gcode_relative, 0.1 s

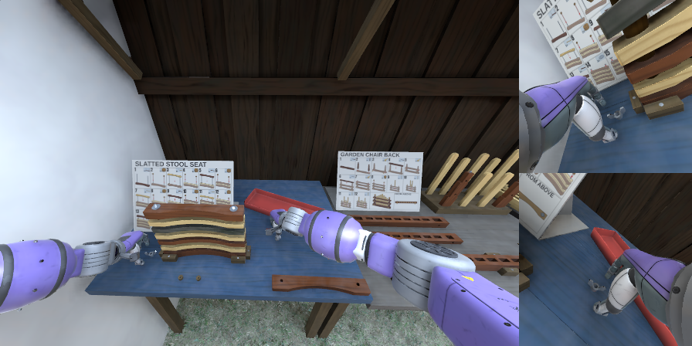R 574 -43 860, 8 6 -99, 97 24 9, 36, tips 15 11 124, 15 82 125, 6 43 74, -10 40 66. L 458 437 861, 13 1 -99, -96 -25 -13, 36, tips 15 -12 124, 15 -82 126, 6 -44 74, -10 -40 66. Base. Head 2 33. Camera 100 3 1449, 84 3 -55, 4 -100 0

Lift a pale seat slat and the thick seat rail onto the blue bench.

T1 G91 G1 X0.5 Y-2.4 Z13.9 A0.0 B0.0 C0.0 S36.2
T2 G91 G1 X0.4 Y3.6 Z13.0 A-0.3 B0.2 C-0.3 S36.4
